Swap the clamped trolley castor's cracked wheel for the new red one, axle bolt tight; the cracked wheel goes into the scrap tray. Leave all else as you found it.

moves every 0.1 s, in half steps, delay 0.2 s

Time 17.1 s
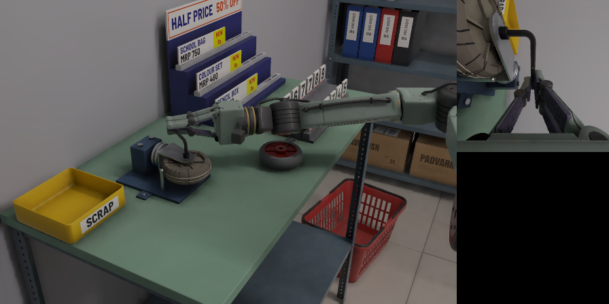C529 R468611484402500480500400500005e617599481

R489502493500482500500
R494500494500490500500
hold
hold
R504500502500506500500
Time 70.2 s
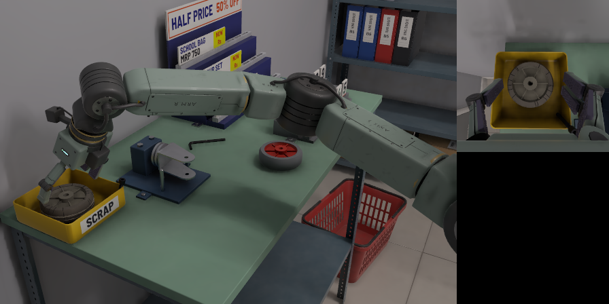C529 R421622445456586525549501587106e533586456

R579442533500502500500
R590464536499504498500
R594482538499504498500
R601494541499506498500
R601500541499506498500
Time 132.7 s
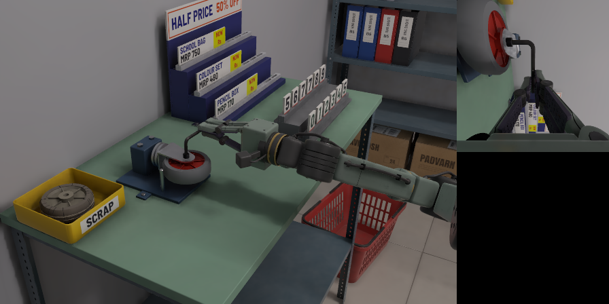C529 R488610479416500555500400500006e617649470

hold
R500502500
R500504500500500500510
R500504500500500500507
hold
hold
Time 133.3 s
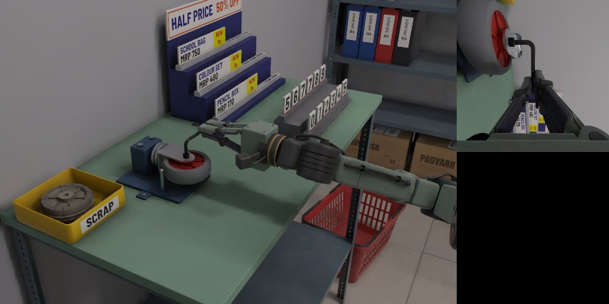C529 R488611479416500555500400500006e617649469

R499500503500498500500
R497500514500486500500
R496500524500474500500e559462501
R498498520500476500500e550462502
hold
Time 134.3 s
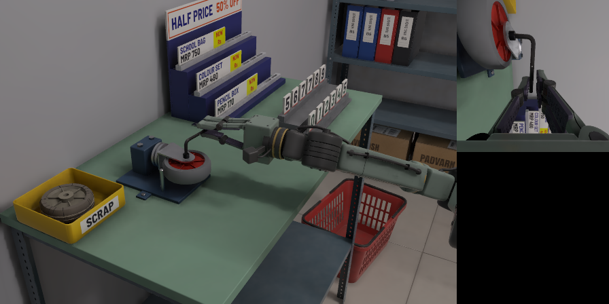C529 R487611482410500543500400500013e626644469

hold
hold
hold
hold
hold
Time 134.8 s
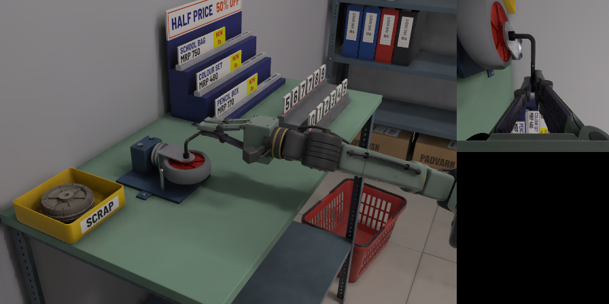C529 R487611482410500543500400500005e626644469

hold
R503500498500504500500
R507500496500510500500
R507500493502514499500
R509500492502516499500
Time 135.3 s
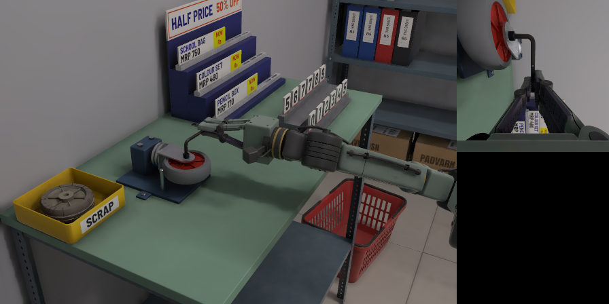C529 R487611482410500544500400500005e625645469

R509500492500516500500
R509500492500516500500e477512500
R509500492500516500500
R510500489500516500500
R510500489500516500500
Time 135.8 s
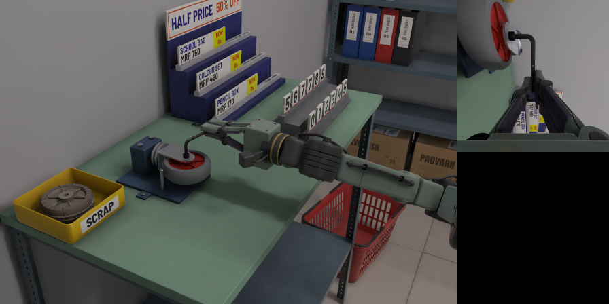C529 R489611480417500555500400500005e619650468

R510500489500516500500e462522495
R509500488500518500500e455530492
R510500486500518500500e452532487
R510500486500516500500e459524490
R509500485500514500500e464516494
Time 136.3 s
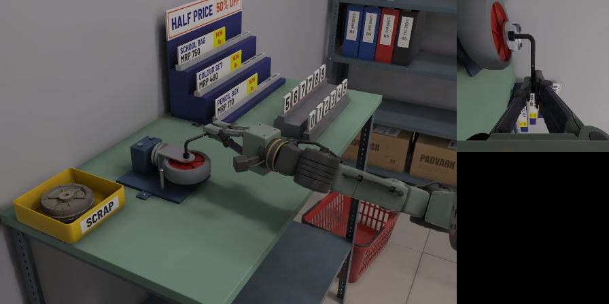C529 R491611478426500568500400500005e608656467

R509500485500512500500
R510500482500510500500
R510500482499510498500
R511500479499508498500
R510500478500506500500
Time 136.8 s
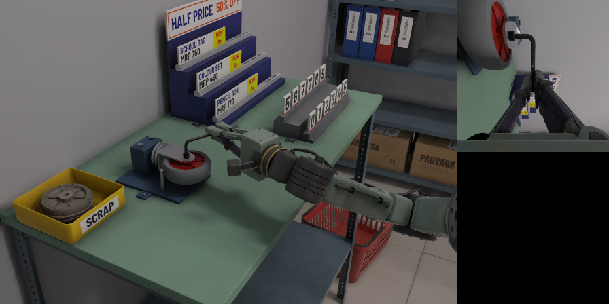C529 R492611476435500576500400500005e599658467

R509500476500506500500
R502498499500500500500
hold
hold
hold
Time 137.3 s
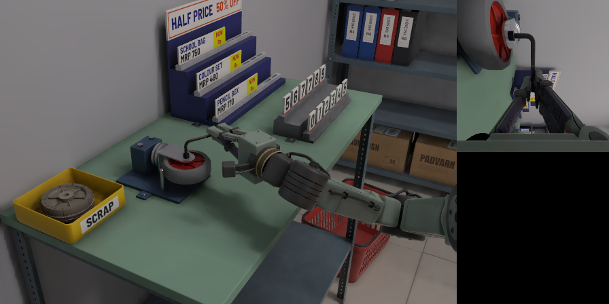C529 R493611476439500579500400500005e596659467

hold
hold
R500500500500488500500
R496500505501482502500
R497496502501486502500
R497494499499494503500e514494503
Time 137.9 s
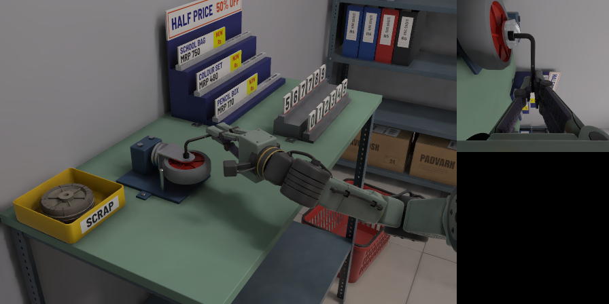C529 R492611476437500577500400500005e598659466

R499490498e501492506
R499490498
R499488498
R500488500
hold
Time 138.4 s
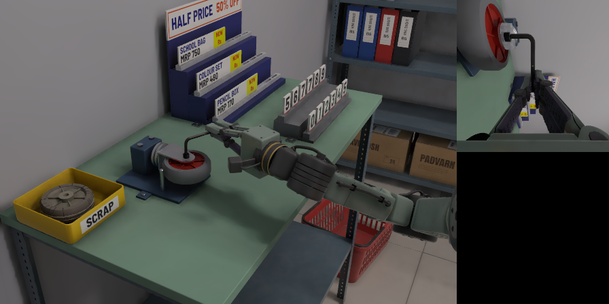C529 R492610476432499573501400501005e602658466

hold
hold
R499492503
R500482507494500499500
R498480520481500493500e475466525
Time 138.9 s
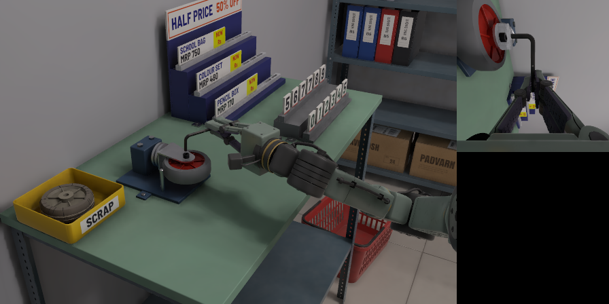C529 R492608476432499573501400501005e601658467

R499484536466502486500e463452532
R498496553450504479500e454442533
R498506562439504477500e452442529
R499514567434504473500e453440527
R500516564434504473500e454440524
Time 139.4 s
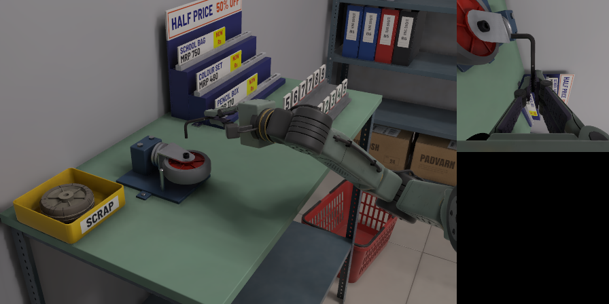C529 R491605485435527571491404528005e594649472

R500522564435506472500e453440520
R500530564436510469500e457438517
R498540562440514467500e472422520
R500548564443516465500e488404522
R501552566442518463500e487396517
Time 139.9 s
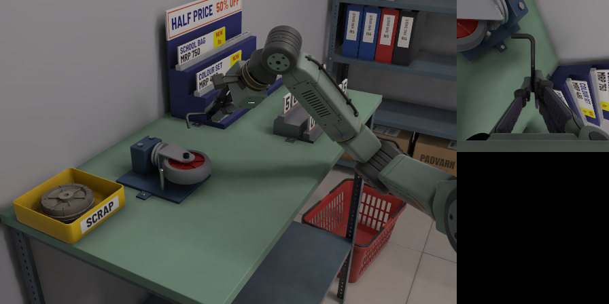C529 R491611502452576543474440576005e582633478

R502552564445518464500e475394509
R503550554453516470500e465412500
R502550546464514475500
R502552529476510484500
R500550514
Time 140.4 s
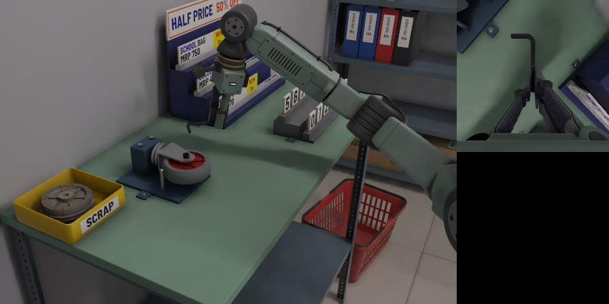C529 R491623517483598504476491597005e575608481

R501542506499502498500
R502530503
Re526458508
Re525452506
Re525448506
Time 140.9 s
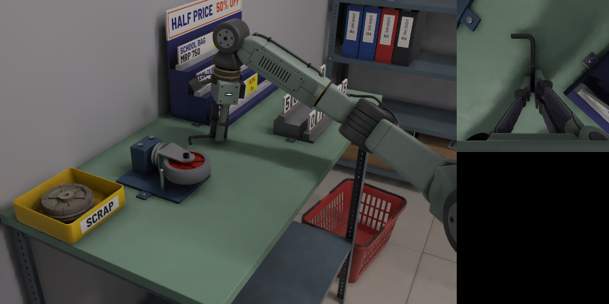C529 R492633520488599498479500598005e571609480

R500502500
hold
hold
hold
hold
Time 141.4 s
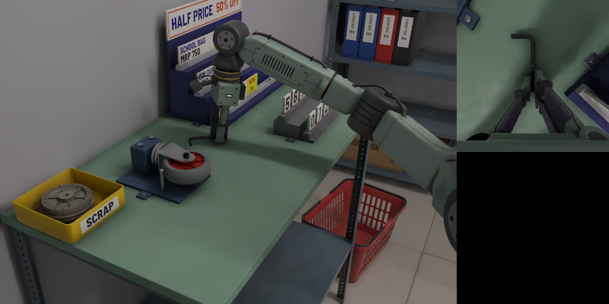C529 R492634519488599498479500598005e574603481

R501498502
R501498502
hold
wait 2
R500500500500500500510
R500500500500500500509
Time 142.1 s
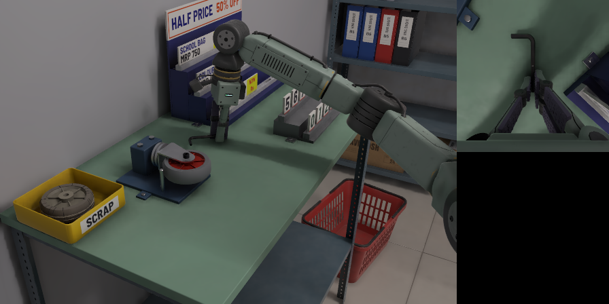C529 R492633520488599498479500598005e574603481

hold
hold
hold
hold
hold
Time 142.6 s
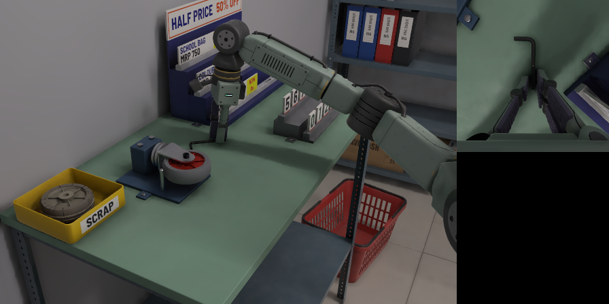C529 R492633520488599498479500598015e574603481

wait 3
R498490501
R500476500500498500500
R499456498502492499500
R501446497504482500540e495460496
R502446496508458502540e505460497
R507460496514432503540e522458501
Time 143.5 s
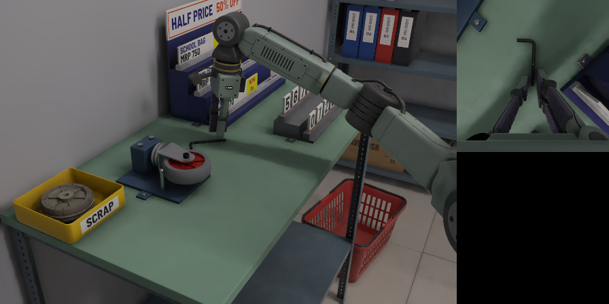C529 R492627520488599498475499597015e573600481

R507470493521408503540e533468503
R506476491523398502540e534480502
R508480490524394501540e531492504
R508480490527392498540e528496504
R506478491528392497540e525494503
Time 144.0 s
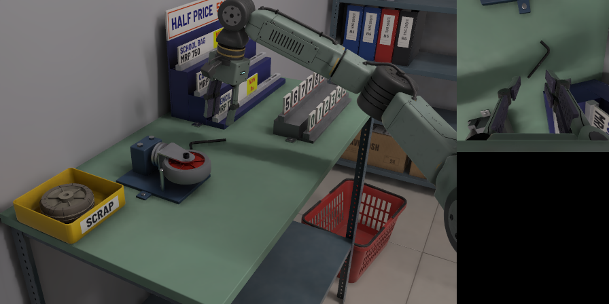C529 R493618518485599504419485556050e578591481

R506478491529392494540e524494501
R509480492530394491540e524492501
R509480492531392490539e524492501
R506478491530394488500e523488500
R506478491534394486500e522492501
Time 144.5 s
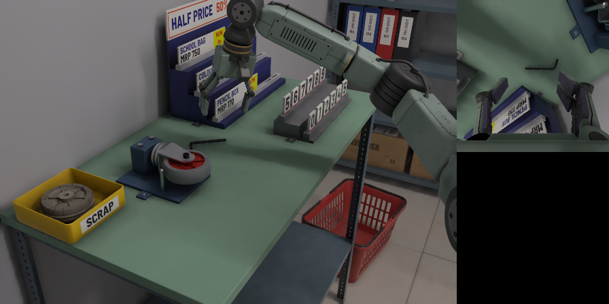C529 R495613516481597514408487462095e585590482

R508478490534394483500e523490500
R508480490536396482500e523488500
R506480491537396480500e525488499
R506478491538396479500e527486498
R509478492537400477500
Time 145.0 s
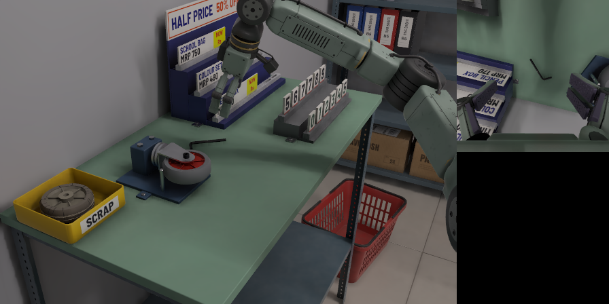C529 R497607513476594525487522403120e592587482

R509480492538400474500
R506480491540402473500e524488497
R505480490543400471500e526484496
R508478490544402468500e527484495
R508478490544404465500e525486494
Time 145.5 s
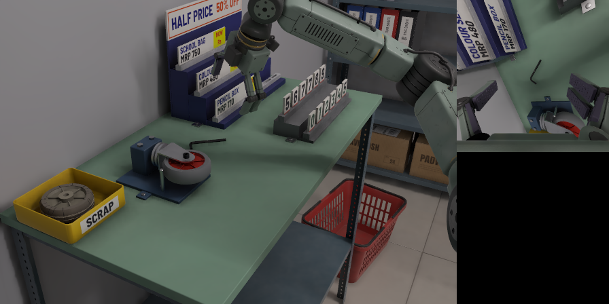C529 R499602511471590533563544436120e597584481

R507478493544406465500e525486494
R506480491544408465500e525488494
R508480490545410463500e518500498
R508482490543416464500e518502498
R506486494533438473500
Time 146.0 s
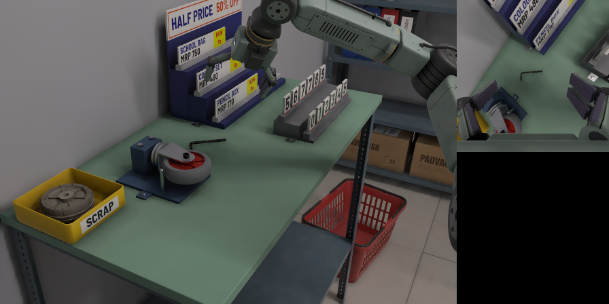C529 R501596509466584542594526524120e604580480

R503490498522460482500
R501494497511480491500
R500498500502494496500
R500500500
hold
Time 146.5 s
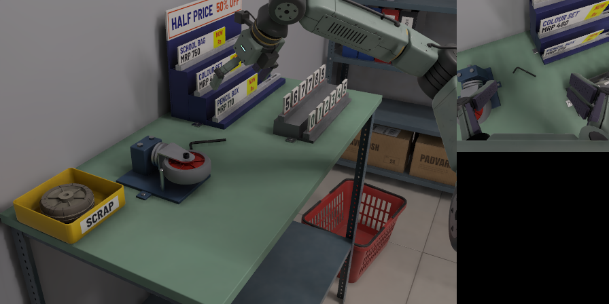C529 R502593507463581546577500563120e607580479

hold
hold
hold
hold
hold
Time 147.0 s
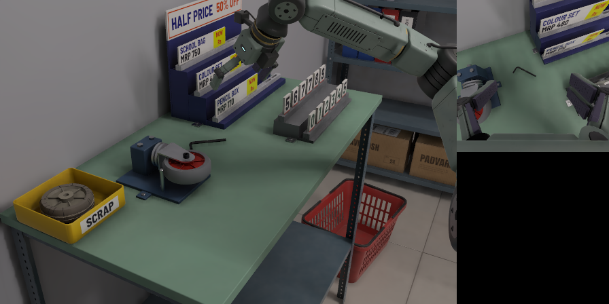C529 R502593507464581545578500563120e607580479

hold
hold
hold
hold
hold
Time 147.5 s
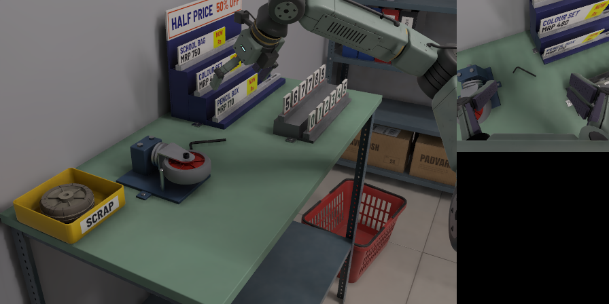C529 R502593507464581545578500563120e607580479

done
